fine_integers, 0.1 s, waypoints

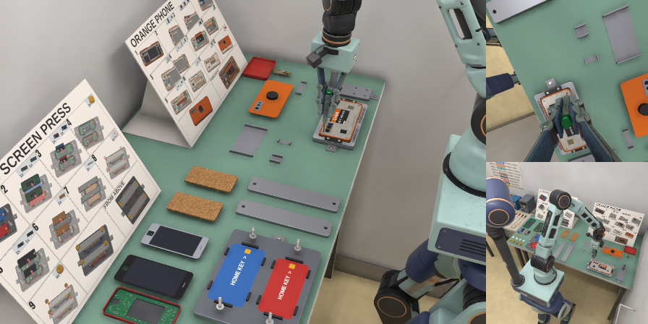R 382 -219 96, 0 0 -100, 99 -10 0, 11. Base. Camera 177 984 933, 25 -72 -64, -94 -34 2
38248,-21924,9593,23330,21012,51,1110,0,0,0

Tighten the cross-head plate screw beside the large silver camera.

38248,-21931,9394,26303,17150,51,0,-32,5,4
